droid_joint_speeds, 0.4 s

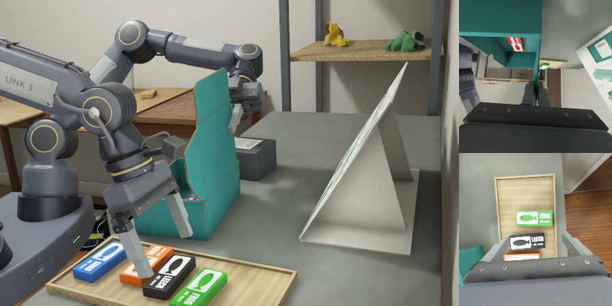R joints -18 24 -19 89 -18 51 17, 552 -251 885, 30 -5 -95, -15 -99 0, 110. L joints 15 39 19 65 28 82 80, 562 119 969, -5 -86 -50, 100 -8 4, 7. Torso joints 358. Base. Camera 820 -833 1237, -25 92 -31, 97 24 -6

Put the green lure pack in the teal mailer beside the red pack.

[-0.09, 0.10, -0.16, 0.03, -0.03, -0.33, 0.13, 0.00, 0.00, 0.00, 0.00, 0.00, 0.00, 0.00, 0.00, 1.00, 0.001, 0.000, 0.000, 0.000]
